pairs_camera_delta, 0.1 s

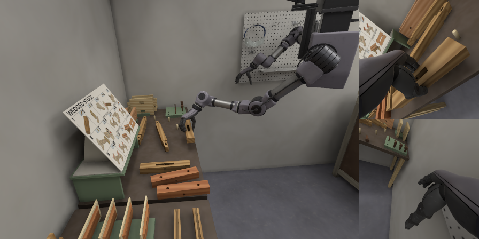R 537 -307 1585, 5 91 40, -88 -15 46, 96, tips 15 -12 123, 26 105 124, 5 106 125, -16 106 122, -40 102 103. L 53 65 1197, 6 99 16, 100 -7 3, 38, tips 15 -19 124, 23 -71 126, 5 -72 125, -13 -72 122, -32 -66 110. Base. Camera 1416, -5 -91 -40

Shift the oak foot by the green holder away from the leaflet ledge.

R: position x=+0 y=+0 z=+0 thumb thumb_x=+0 thumb_y=+0 thumb_z=+0 index index_x=+0 index_y=+0 index_z=+0 | L: position x=+3 y=+6 z=+6 rotation rx=+0.2 ry=+0.3 rz=-0.1 grip=-15 thumb thumb_x=+3 thumb_y=-34 thumb_z=-10 index index_x=-1 index_y=+19 index_z=-5 middle middle_x=+0 middle_y=+10 middle_z=-3 ring ring_x=+0 ring_y=+4 ring_z=-1 little little_x=+0 little_y=+0 little_z=+0 | base forward=+0 left=+0 turn_left=+0.0
